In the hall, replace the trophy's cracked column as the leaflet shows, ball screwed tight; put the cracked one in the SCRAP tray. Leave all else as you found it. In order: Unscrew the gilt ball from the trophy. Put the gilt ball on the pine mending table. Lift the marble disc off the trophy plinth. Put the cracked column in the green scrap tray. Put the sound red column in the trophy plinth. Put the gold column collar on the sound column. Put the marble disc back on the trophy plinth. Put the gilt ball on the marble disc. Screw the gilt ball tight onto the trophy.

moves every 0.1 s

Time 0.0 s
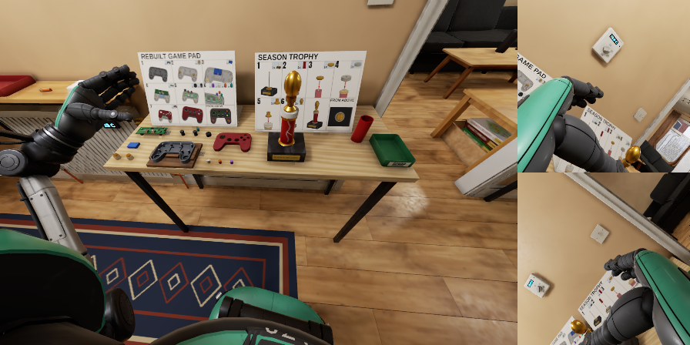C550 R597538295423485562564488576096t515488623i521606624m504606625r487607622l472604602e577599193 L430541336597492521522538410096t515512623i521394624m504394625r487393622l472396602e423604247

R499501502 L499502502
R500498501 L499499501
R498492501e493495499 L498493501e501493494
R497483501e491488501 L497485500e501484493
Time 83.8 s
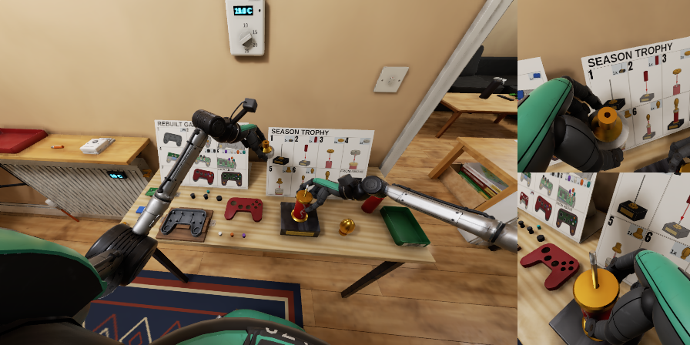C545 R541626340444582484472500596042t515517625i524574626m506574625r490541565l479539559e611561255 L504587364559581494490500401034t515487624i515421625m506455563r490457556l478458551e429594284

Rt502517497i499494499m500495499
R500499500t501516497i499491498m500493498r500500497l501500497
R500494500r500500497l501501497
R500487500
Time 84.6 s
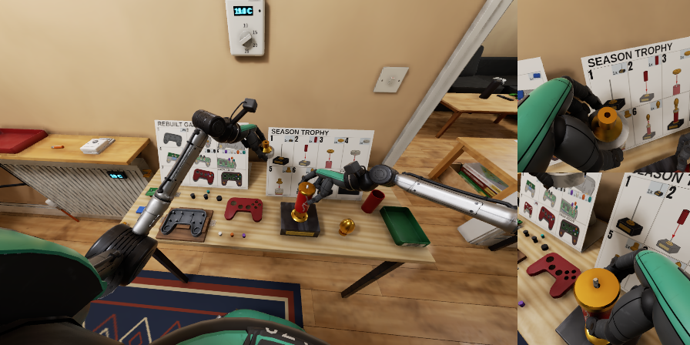C545 R541614340444581484473500596041t515518624i524574625m506574625r490541558l479540553e614555254 L504587364559581494490500401034t515487624i515421625m506455563r490457556l478458551e429594284

R500464499r500501498l500501499
R501459500
R500453500
R501451499500500499500r499501499l500501499
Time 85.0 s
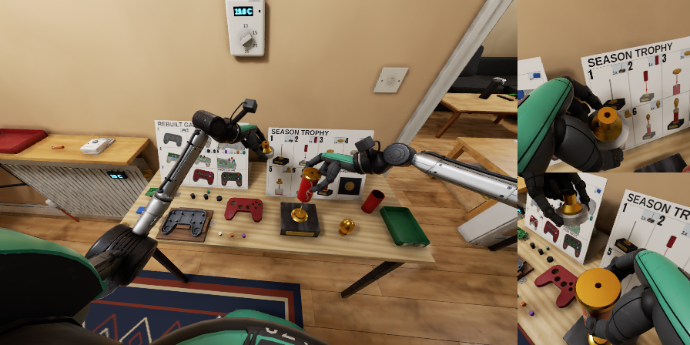C545 R541596340444581485473500596041t515518624i523574625m506574625r490542557l479541552e616548252 L504588364559581494490500401034t515487624i515421625m506455563r490457556l478458551e428594284

R500449499e504477499
R504455499e504480497
R510465499500501500500e505483494
R522482498499504500500e508490486
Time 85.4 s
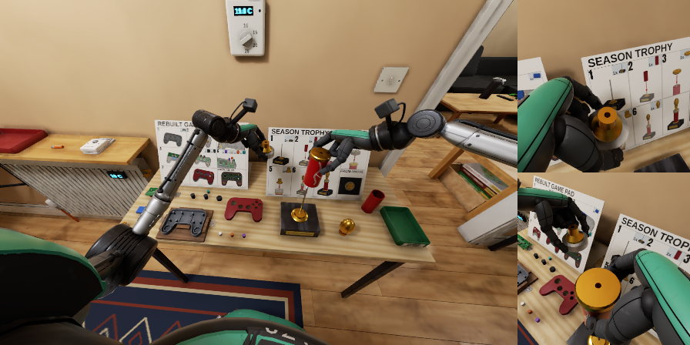C545 R544579340444582486475499597041t515518624i524574625m506574625r490542556l478541551e618540251 L504587364559580494490500401034t515487624i515421625m506455563r490457556l478458551e429594284

R534500497499507500500
R543514496500509501500
R547522495500510501500
R548524495500511500500
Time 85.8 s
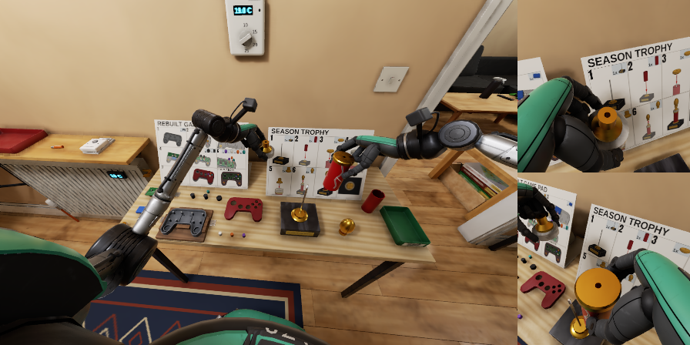C545 R561584338442581493487500599041t515518624i523574625m506574625r490542556l478541551e622541241 L504587364559581494490500401034t515487624i515421625m506455563r490457556l478458551e428594284

R549524496500511500500
R548525496500511500500
R548525496500511500500
R549525495500511499500
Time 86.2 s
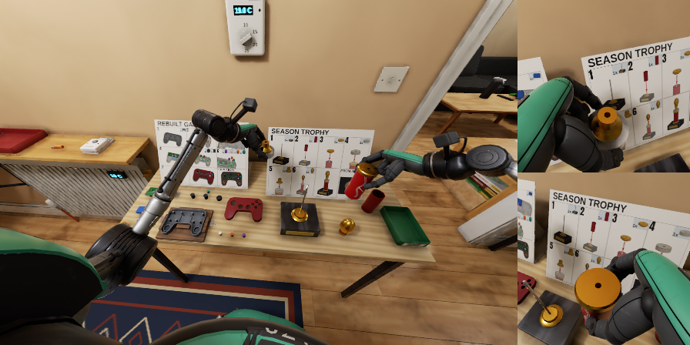C545 R581594336442581502503500600041t515518624i523574625m506574625r490542556l478541551e625543231 L504587364559581494490500401034t515487624i515421625m506455563r490457556l478458551e429594284

R549525495500511500500e503499483
R549525496500511500500
R548524496500511500500
R548525495500511500500
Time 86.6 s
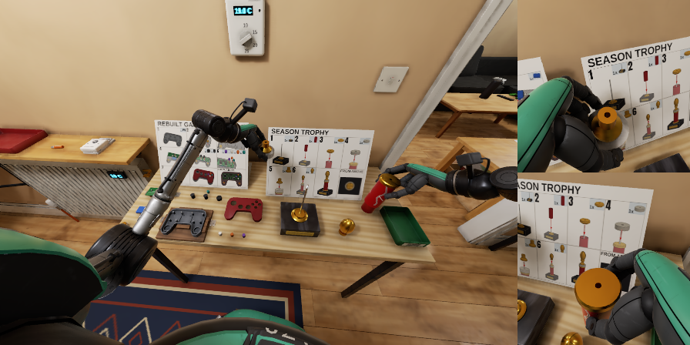C545 R601604334443581510518500598041t515518624i523574625m506574625r490542556l478541551e626544225 L504587364559581494490500401034t515487624i515421625m506455563r490457556l478458551e428594284

R549525495500511500500
R549525496500511500500
R548524496500511500500 Lt500485498
R545526496500510500500
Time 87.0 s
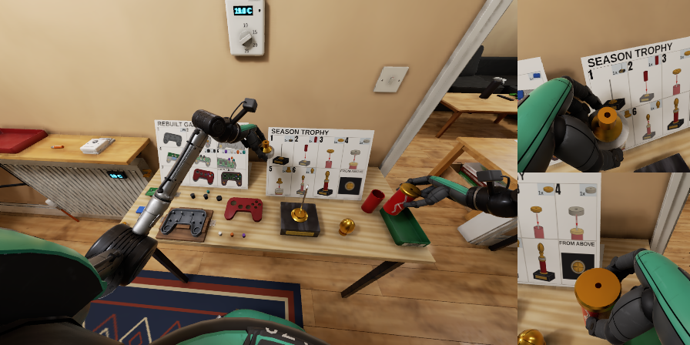C545 R621613332445581519533500595041t515518624i523574625m506574625r490542556l478541551e626547223 L504587364559581494490500401034t515487624i515421625m506455563r490457556l478458551e428594284

R539527496500509500500
R528529498500507499500i500492499m499493498r500501499
R516530499500505499500e498509509
R506528499500502500500e497509508
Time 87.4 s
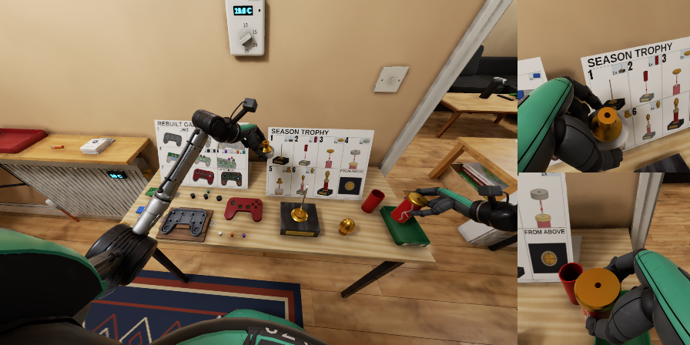C545 R631624331447582523540500592041t515518624i524574625m506574625r490543556l478542551e625551225 L504587364559581494490500401034t514487624i515421625m506455563r490457556l478458551e428594284

R502521499e498507506
R500513499
R500506500
R500502500
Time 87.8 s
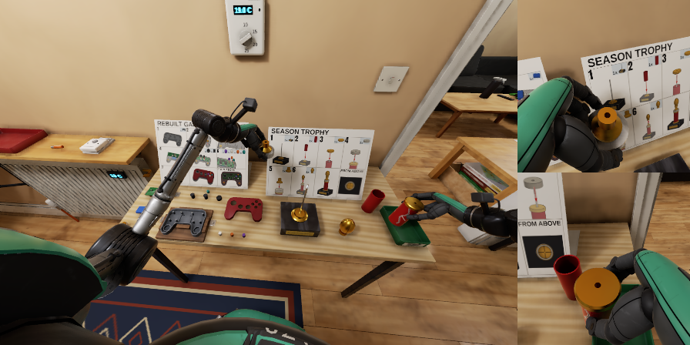C545 R631629331447582523540500592041t515518624i524574625m506574625r490543556l478542551e624553227 L504587364559581494490500401034t514487624i515421625m506455563r490457556l478458551e428594284

hold
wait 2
R498501500500500499500
R497501501500500498500
R497503501
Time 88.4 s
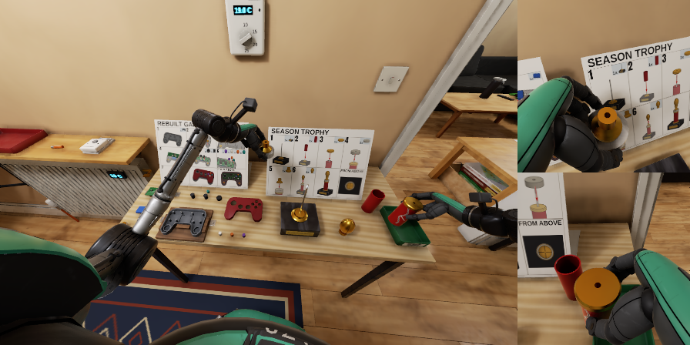C545 R631629331448582523540500592041t515518624i524574625m506574625r490543556l478542551e624553227 L504587364559581494490500401034t514487624i515421625m506455563r490457556l478458551e428594284

R499506500
R500508500
R501507500
R501507500
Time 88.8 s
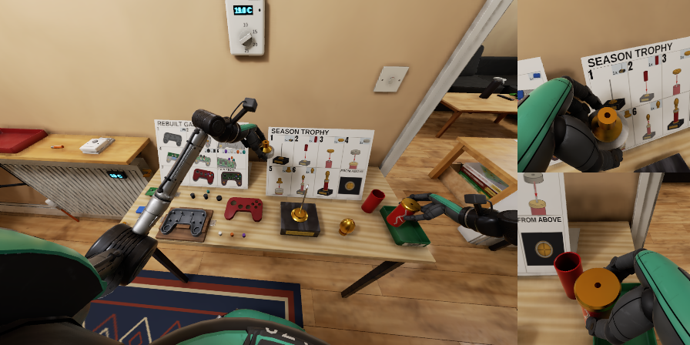C545 R630631331448583523540500592041t515518624i524574625m506574625r490543556l478542551e623554228 L504587364559581494490500401034t514487624i515421625m506455563r490457556l478458551e428594284

R500507499
R500501500
R500500500
R500501500
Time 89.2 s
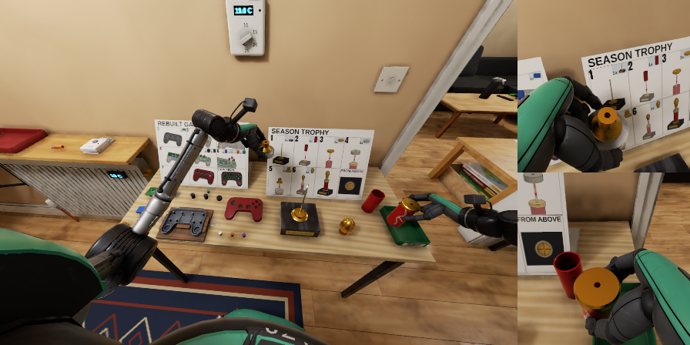C545 R631631332448583523540500592041t515518624i524574625m506573625r490543556l478542551e623555228 L504587364559581494490500401034t514487624i515421625m506455563r490457556l478458551e429594284

hold
hold
hold
R500499499
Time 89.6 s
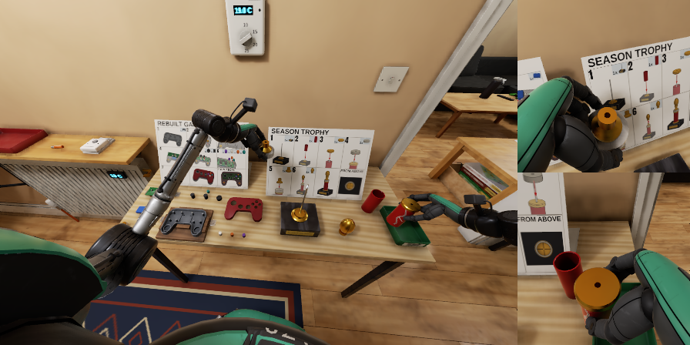C545 R631631331449583523540500592041t515518624i524574625m506573625r490543556l478542551e623555228 L504587364559581494490500401034t514487624i515421625m506455563r490457556l478458551e429594284

R502497499499500500500
R506495499 Lt502485498
R511495498
R517497497
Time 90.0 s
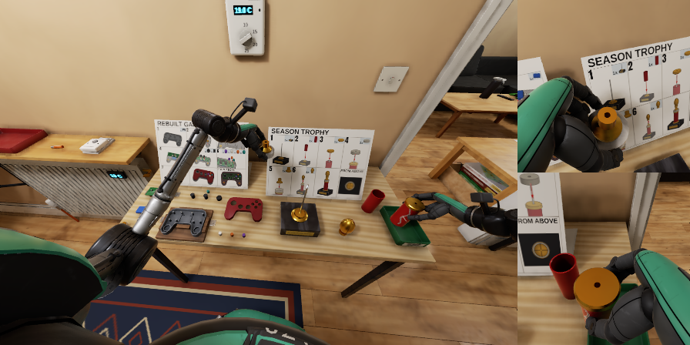C545 R634629330449583522540501592041t515518624i524574625m505573625r490543556l478542551e624554228 L504587364559581494490500401034t515487624i515421625m506455563r490457556l478458551e429594284

R520501496
R516506497
R511511497
R505511499
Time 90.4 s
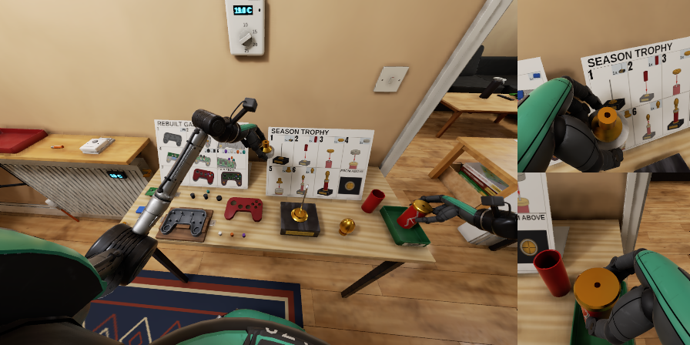C545 R639632329448583522540501592041t515518624i524574625m505573625r490543556l478542551e623556229 L504587364559581494490500401034t515487624i515421625m506455563r490457556l478458551e428594284

R502509499
R500505500
hold
R500501500
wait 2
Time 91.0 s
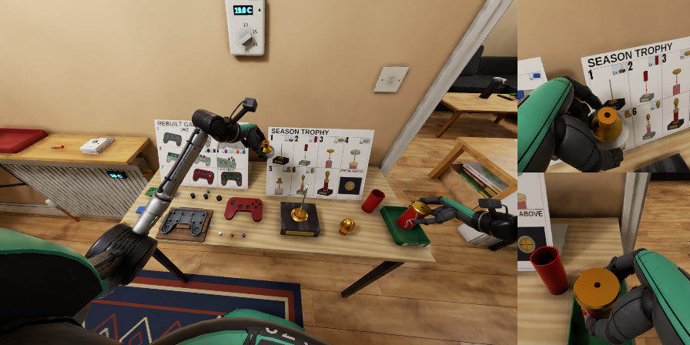C545 R640633329449583522540501592041t515518624i524574625m505573625r490543556l478542551e622557230 L504587364559581494490500401034t515487624i515421625m506455563r490457556l478458551e428594284

R500501500
R500502500501500500500e499504497
R501503500e498507497
R501505500501500501500
